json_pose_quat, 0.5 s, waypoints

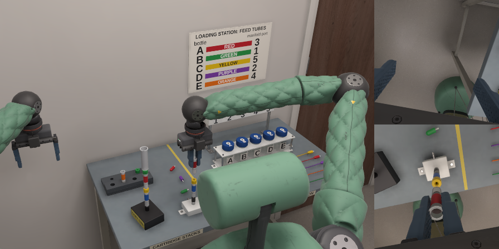R 585 -76 215, 0 0 -100, 7 -100 0, 15. L 751 423 237, 0 0 -100, 0 -100 0, 110. Camera -425 349 1008, 80 -31 -50, -36 -93 1
{"right": {"position": [0.585, -0.076, 0.215], "rotation": [0.001, 0.999, 0.036, -0.002], "gripper": 0.015}, "left": {"position": [0.751, 0.423, 0.237], "rotation": [0.000, 1.000, 0.000, -0.001], "gripper": 0.110}}

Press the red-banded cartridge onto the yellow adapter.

{"right": {"position": [0.585, -0.076, 0.187], "rotation": [0.001, 0.999, 0.036, -0.001], "gripper": 0.000}, "left": {"rotation": [0.000, 1.000, 0.000, -0.002]}}
